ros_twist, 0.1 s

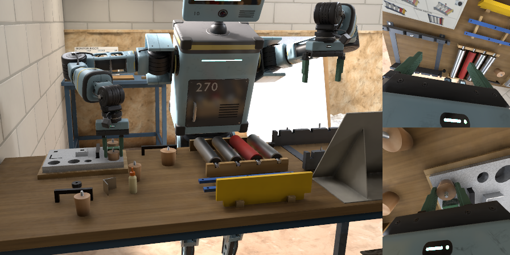R 350 -450 911, 0 -1 -100, 0 -100 1, 42. L 500 244 1184, 0 1 -100, 0 -100 -1, 110. Base. Camera 1656 -442 1363, -94 20 -27, 20 98 1

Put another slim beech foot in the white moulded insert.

right_twist: {linear: {x: 0.000, y: 0.000, z: -0.008}, angular: {x: 0.00, y: 0.00, z: 0.00}}
right_gripper: {position: 0.053}
left_twist: {linear: {x: 0.000, y: 0.000, z: 0.000}, angular: {x: 0.00, y: 0.00, z: 0.00}}
left_gripper: {position: 0.110}
cmd_vel: {linear: {x: 0.000, y: 0.000}, angular: {z: 0.00}}
